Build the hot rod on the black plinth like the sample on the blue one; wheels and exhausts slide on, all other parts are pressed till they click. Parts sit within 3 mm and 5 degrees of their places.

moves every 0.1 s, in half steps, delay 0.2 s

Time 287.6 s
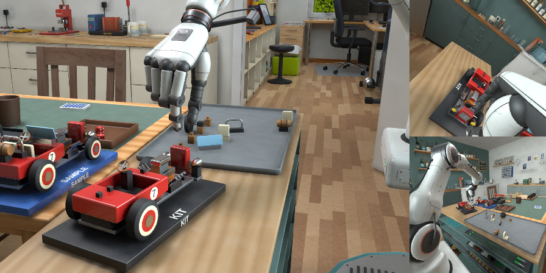C518 R489561477498600496458496410021t521537677i522596678m509562606r486557593l470555585e600475528

R535506611503482497500
R535510611503484497500
R536510614503484497500
R538510610501482496500
R537512612503482497500
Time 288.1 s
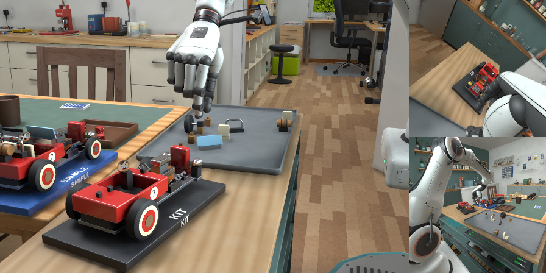C518 R498563507498600498472497404021t521537677i522596678m509562606r486557593l470555585e604472538

R537516612503482497500
R534516604503484497500
R528518591503486497500
R524520570503490497500
R517518548503492497500
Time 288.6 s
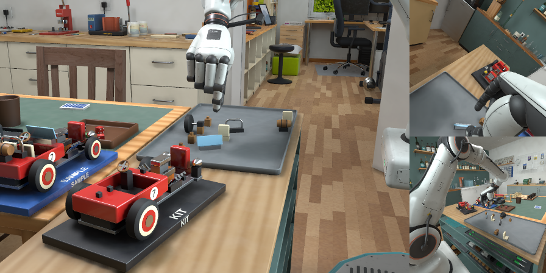C518 R507566534498600498486498401021t521537677i522596678m509562606r486557593l470555585e604473546

R510514528
R506508513
hold
hold
hold
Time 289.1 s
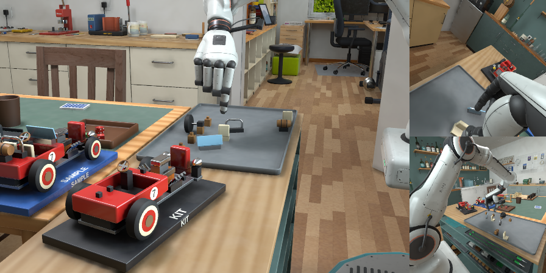C518 R510570545499600500492499400021t521537677i522596678m509562606r486557593l470555585e603475550

R502510501
R504522501
R504530501
R503532499
R502536501
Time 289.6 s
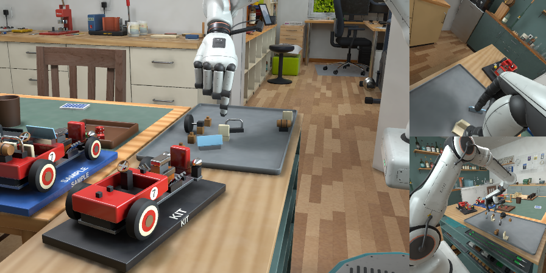C518 R511574545500600500492500400021t521537677i522596678m509562606r486557593l470555585e601476551

R502534501
R502526501
R503518499
R502512501
R502508501
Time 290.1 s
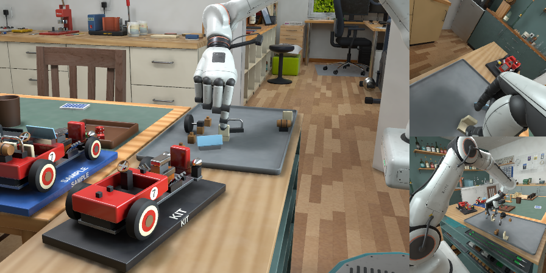C518 R511583545500600500492500400021t521537677i522596678m509562606r486557593l470555585e599477551

hold
hold
Rt500504500i500496500
Rt500506500i500494500
Ri500494500
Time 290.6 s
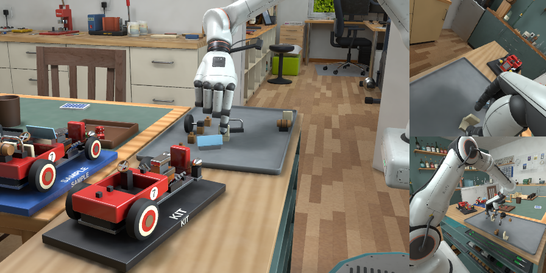C518 R511584545500600500492500400021t521537677i522596678m509562606r486557593l470555585e599478551

Rt500505500i500494500
Rt500504500i500494500
Rt500504500i500494500
Rt500504500i501494500
Rt500504500i501494500
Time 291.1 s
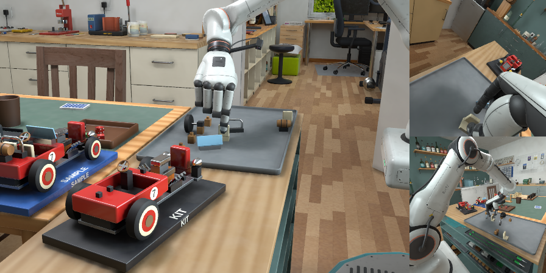C518 R511584545500600500492500400008t521545677i522587679m509562606r486557593l470555585e599478551

Rt500504500i501494500
Rt500505500i501494500
Rt500505500i501493500
Rt500501500i500497500
Rt501513495i502485494m500500498r500501498l501501498
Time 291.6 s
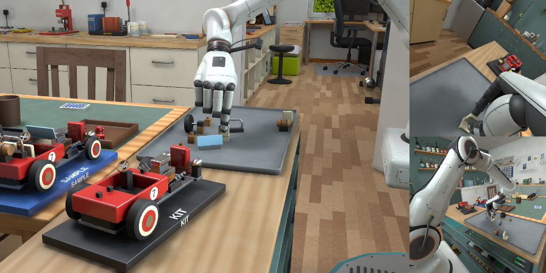C518 R511584545500600500492500400000t521551677i523579679m509562606r486557593l470555585e599478551

Rt503527489i505473487m500499495r500500496l501501496
Rt504537484i507465482r500500496
R502494501m500500495r500500496l501501496
R502488501m500500495r500500496l501501497
R502480501i507465482r500500496l500501497
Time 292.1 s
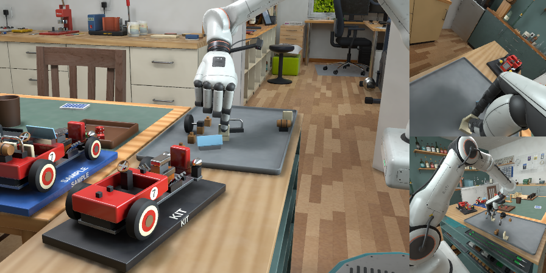C518 R511584545500600500492500400000t521553676i523576678m509561601r486557590l470556581e599478551

R502472501m500500496r499501496l500500497
R502462501m500500496r499501496l500501497
R502452501
R503448499m500500496r500501497l500501497
R503446499
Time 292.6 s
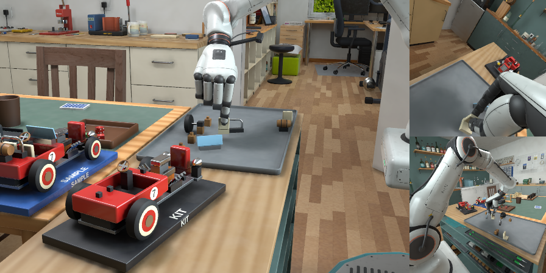C518 R511578545499600500492500400000t521553676i523576678m509562595r486557584l470558576e600476551

R502448501t505534485m500501497r500502498l500501498
R502448501
R502448501m500502498r499502499l500501499
R502452501
R502468501r499502499
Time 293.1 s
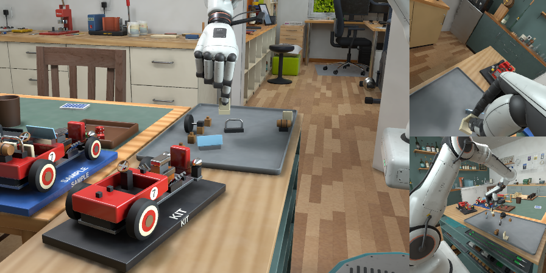C518 R511564545499600500492500400000t521553676i523576678m509563590r486559581l469559573e604473550

hold
hold
hold
hold
B500502500
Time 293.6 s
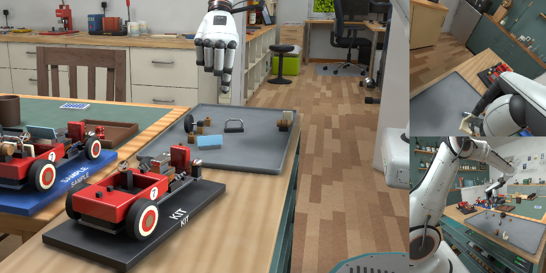C518 R511558545500600500492500400000t521553676i523576678m509564589r485561580l469560572e605473549

B500509500
B499518500
B499527500
B498534500
B498542500
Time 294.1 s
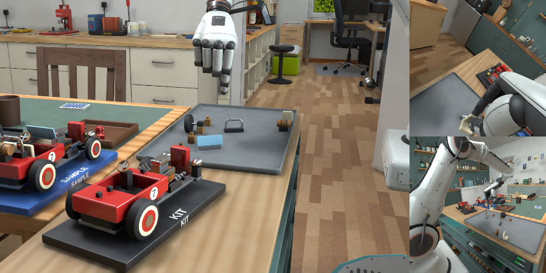C518 R509558541500600500492500400000t521553676i523576678m509564589r485561580l469560572e604473546

B498549501
B498556501
B497561500
B497564500
B497566501
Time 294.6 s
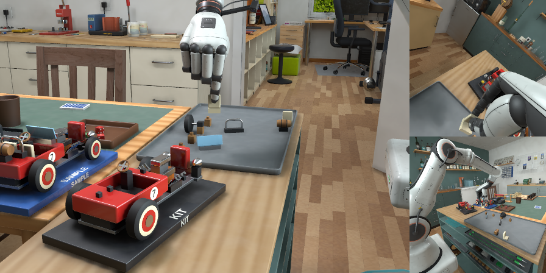C518 R501558511500600500492500400000t521553676i523576678m509564589r485561580l469560572e596473515

B497569501
B497570500
B497569500
B497565501
B497563501
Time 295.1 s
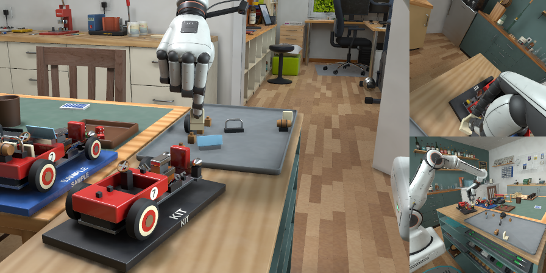C518 R493558478500600500492500400000t521553676i523576678m509564589r485561580l469560572e588473486

B498558500
B498552500
B498546501
B498538501
Rt506534486 B498530500
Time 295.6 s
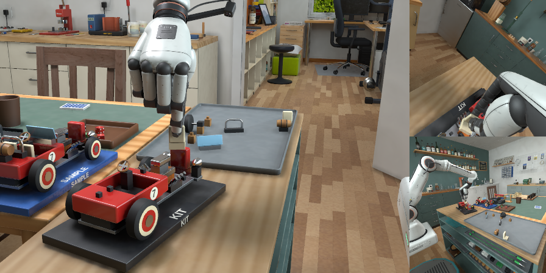C518 R483558445500600500493500400000t521553676i523576678m509564589r485561580l469560572e578473450

B499522500
B500513500
hold
hold
hold
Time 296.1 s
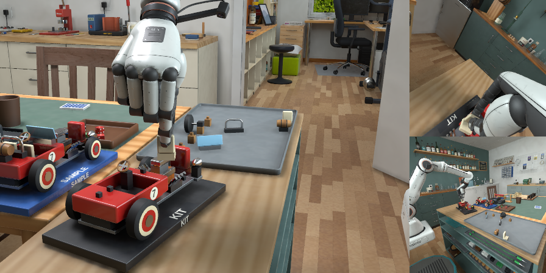C518 R481558435500600500493500400000t521553676i523576678m509564589r485561580l469560572e575473440

hold
R493490495500504500500
R482480491499510502500
R465476479497520501500
R449478471497530501500
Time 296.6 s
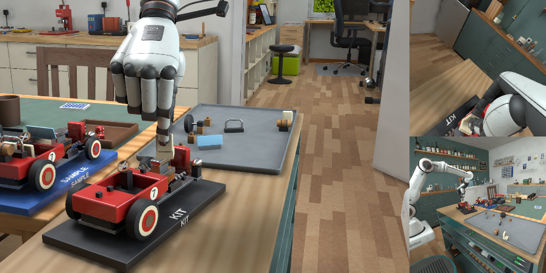C518 R479556434499600500489500401000t521553676i523576678m509564589r485561580l469560572e575473440

R437486464497538503500
R431494462496540505500
R438504466496536505500
R450514474498528506500
R467520480500520506500
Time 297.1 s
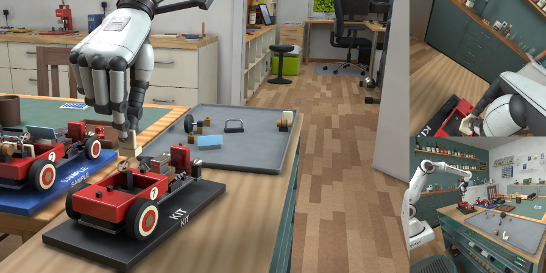C518 R464553426499600497461497408000t521553676i523576678m509564589r485561580l469560572e573474438

R483524489500512506500
R494528498
R500530500499502504500
R502524501
R502516501
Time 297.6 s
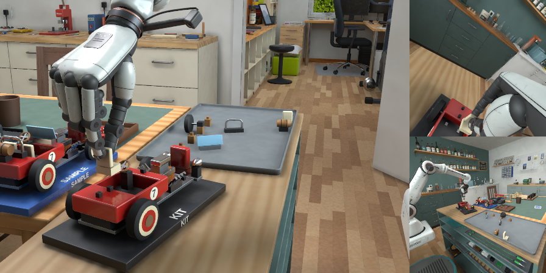C518 R457561422497600497449495414000t521553676i523576678m509564589r485561580l469560572e570476436

hold
R504502501
hold
hold
hold
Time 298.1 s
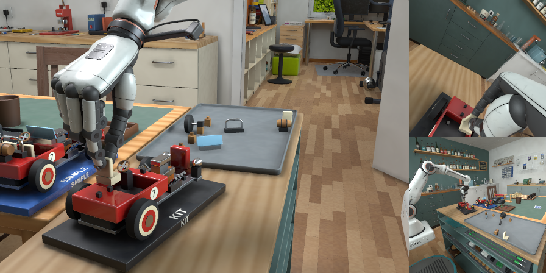C518 R457564422496600496449495414000t521553676i523576678m509564589r485561580l469560572e570476436

hold
R501496503
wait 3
R506500502499504504500
R509506504498508506500
R507516503
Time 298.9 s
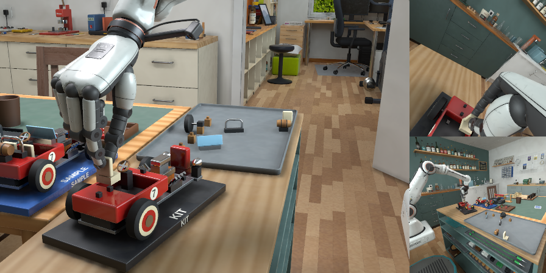C518 R457564422496600496449495414000t521553676i523576678m509564589r485561580l469560572e570476436

R504526501501502503500
R502524501
R502512501
R502506501
R502506501
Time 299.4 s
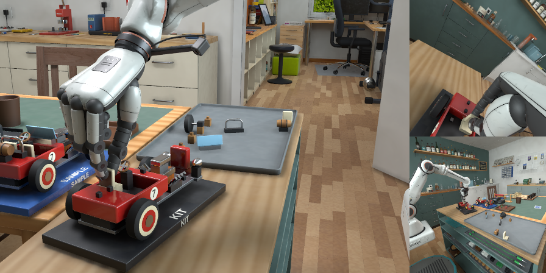C518 R457569423493600496446493416000t521553676i523576678m509564589r485561580l469560572e572475436

R502504501
hold
hold
R504502501
R503506503
R503510503
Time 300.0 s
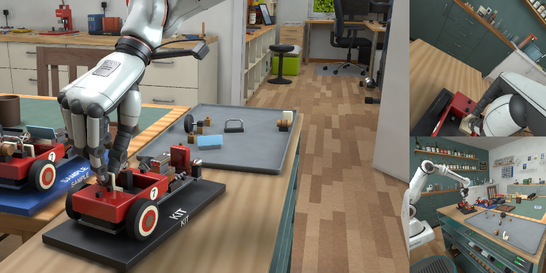C518 R457570423493600496446493416000t521553676i523576678m509564589r485561580l469560572e571475436

R503518503
R504524506
R506532507t504534485
R506538507
R505540509501500498500
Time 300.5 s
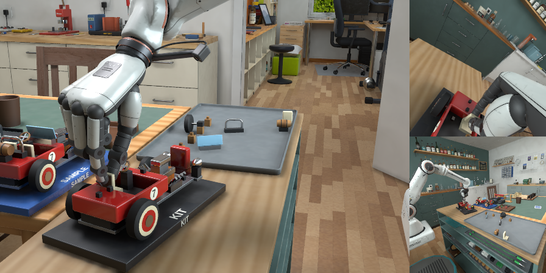C518 R457571423492600496446492416000t521554675i523577678m509564589r485561580l469560572e571475436

R505540509
hold
R504540506
hold
R504536506
R503526503
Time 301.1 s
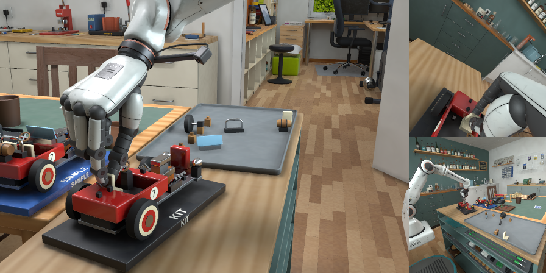C518 R458571423492600495446491416000t521555675i523578678m509564589r485561580l469560572e571475437

R501516503
R502506501
R502498501
R502494501
R500492500
hold
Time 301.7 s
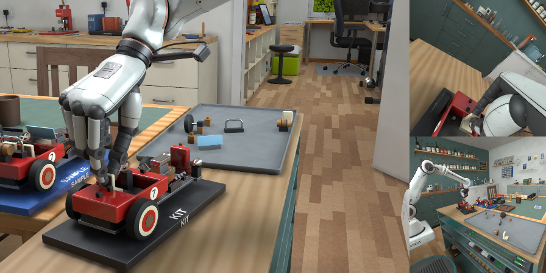C518 R458571423493600496446493416000t521555675i523578678m509564589r485561580l469560572e571475436

R502492501
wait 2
Rt502517494i503481493
Rt500501500i500499500
Rt500499500i500501500
Rt500499500i500501500
Rt500499499i500502499
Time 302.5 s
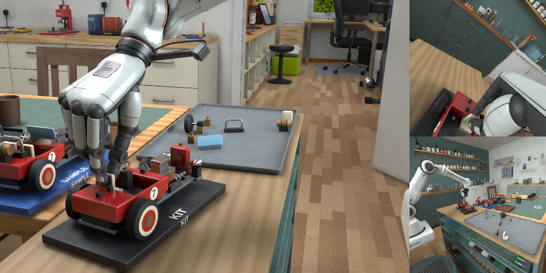C518 R457571423493600496446493416000t521552676i523579679m509564589r485561580l469560572e571475436

Rt500499499i500502499
Rt500497499i499504499
hold
Rt500499501i499504501m500500503r500499502l500499502
Rm500501506r500500505l501497507
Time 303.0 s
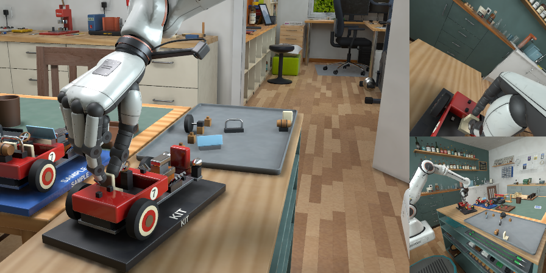C518 R457570423493600496446493416003t521549675i523582677m509564589r485561580l469560572e572475436

R502498501m500499506r501498505l500498505
Rt501500501m499498510r501495506l501498507
R502490501m499498508r500497506l501499505
R502478501m500501505r500498505l502498504
R502462501t500494500i499505499m500500503l501499503
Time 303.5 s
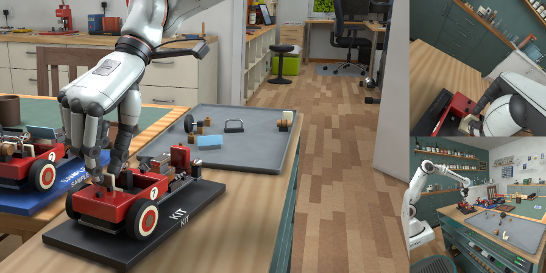C518 R457570423493600496446493416004t521549677i522585679m509562601r486556588l469556581e572475436

R504452501t500489500i499510499m500500503r500500503
R504454506500502500500t500489500i499511500
R505464519500504500500m500499502r500501502l500500501
R510476541498510499500r500501502
R515484564500516500500
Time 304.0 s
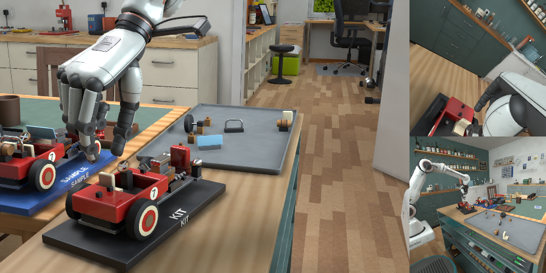C518 R458559424493600496445493417020t521537677i521595678m509562605r486556593l470555584e575473436

R518490585501522498500
R521492599501526498500
R523498608501526498500
R524500611501526498500
R523500608501528498500
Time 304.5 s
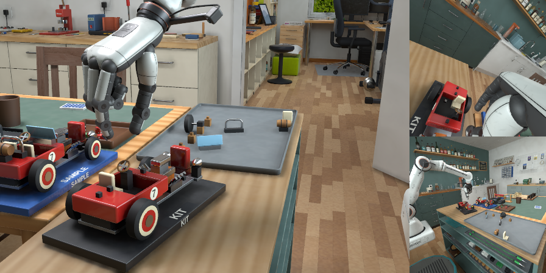C518 R462557448493600497429493430021t521537677i521596678m509562606r486557594l469555585e581470441

R523502608503528497500
R522504610503528497500
R522506610503528499500
R521506608503528499500
R522506610503528497500
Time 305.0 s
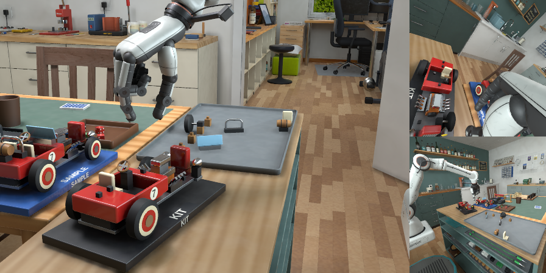C518 R468558478494600499413495452021t521537677i521596678m509562606r486557594l469555585e585470448

R522506610501528496500
R523508608501526498500
R522508610503528499500
R521508608503528499500
R521508610503528499500
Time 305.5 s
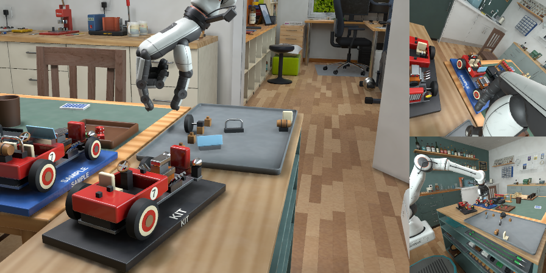C518 R474560506496600500404496473021t521537677i521596678m509562606r486557594l469555585e585472455

R522510610503528499500
R522512610503528499500
R521512608503526499500
R521512610503528499500
R520512605501528498500
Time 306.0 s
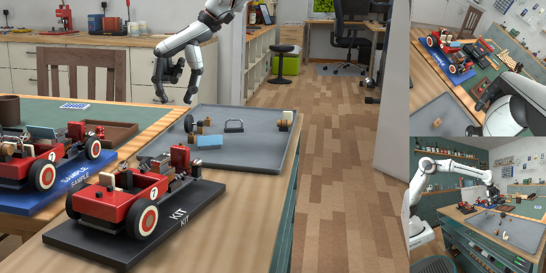C518 R480563536498600500400498500021t521537677i521596678m509562606r486557594l469555585e584477466

R518512594501524498500
R514512577503520499500
R511512554504514500500
R505512535504508500500
R502508516502504501500
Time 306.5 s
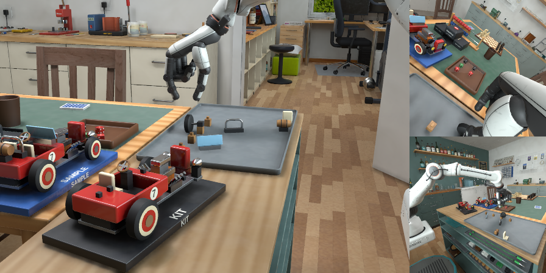C518 R486568563500600500403500523021t521537677i521596678m509562606r486557594l469555585e581488479

hold
hold
hold
R501498498
hold
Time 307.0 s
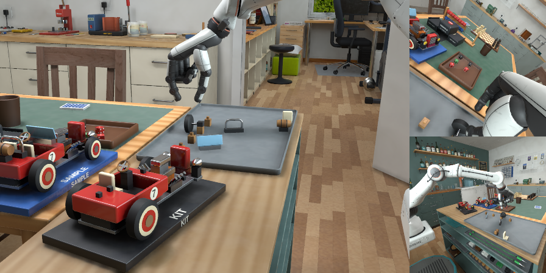C518 R486569565500600500403500525021t521537677i521596678m509562606r486557594l469555585e581490480

R501498498
R500498496
hold
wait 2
R503510497500502500500
R503522497
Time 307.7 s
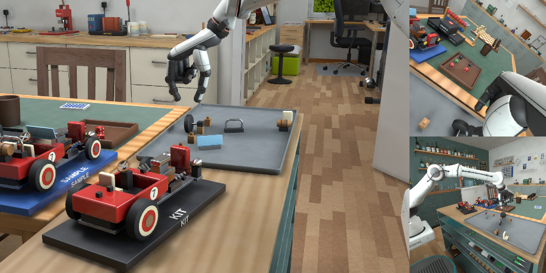C518 R486569565500600500403500525021t521537677i521596678m509562606r486557594l469555585e581489480

R501528496
R501530498
R501530496
R503530499
R503524499
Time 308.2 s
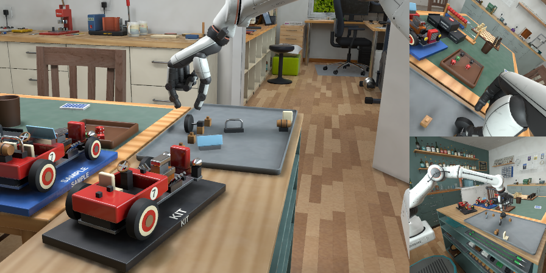C518 R486576565500600500403500525021t521537677i521596678m509562606r486557594l469555585e580490480

R501518498
R501512498
R501508498
R503502499
hold
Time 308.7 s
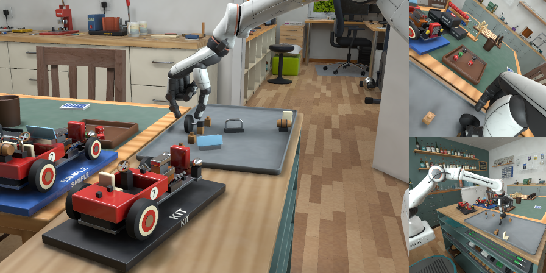C518 R486582565500600500403500525021t521537677i521596678m509562606r486557594l469555585e580491481

Rt500504500i500496500
R501498498t500506500i500494500
Ri500494500
Rt500505500i500494500
Rt500504500i501494500
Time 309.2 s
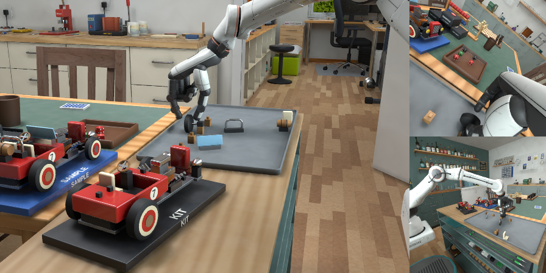C518 R486582565500600500403500525013t521542677i522591678m509562606r486557594l469555585e580492481

Rt500504500i501494500
Rt500504500i501494500
Rt500505500i501494500
Rt499500500i501494500
Rt500499500i500496500
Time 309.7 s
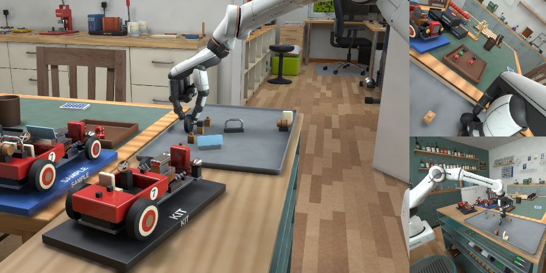C518 R486582565500600500403500525004t522547677i523582679m509562606r486557594l469555585e580492481

Rt500506498i500494498m500500499r500500499l501500499
Rt501513496i501491496m500500496r500500496l501501496
Rt501517495i502487495m500499495
R501492498m500500495r500500496l501501496
R501486498m500500495r500500496l501501496
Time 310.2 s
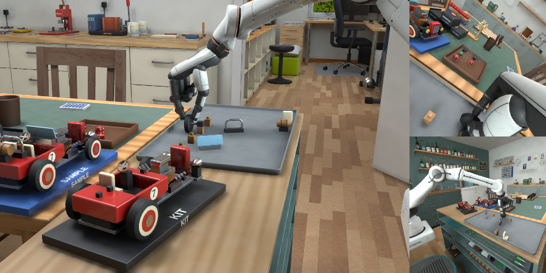C518 R486583565500600500403500525001t521548676i523580678m509562602r486557591l470556581e580492481

R501478498m500500495r500500496
R501474498m500500496r500501496l500501497
R501470498t502514496m500500496r499501496l500501497
R501470498m500500496r499501496l500501497
R503478499
